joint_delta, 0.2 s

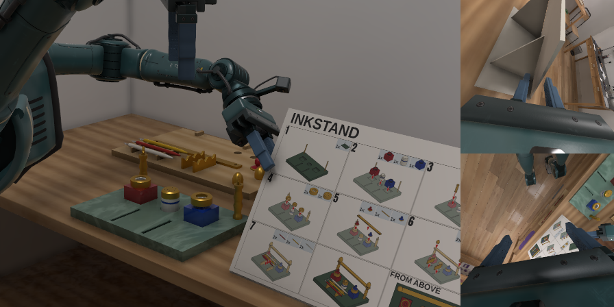R joints 147 33 -106 104 -41 97 -113, 332 -117 401, 0 0 -100, 0 100 0, 110. L joints 74 52 -77 101 -70 43 -2, 518 88 174, 25 -78 -57, -68 -56 47, 30. Torso joints 382. Base. Camera 213 -1132 613, 17 93 -32, 98 -17 3

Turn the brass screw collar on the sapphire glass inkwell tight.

L501501499501498499502506 B500500500
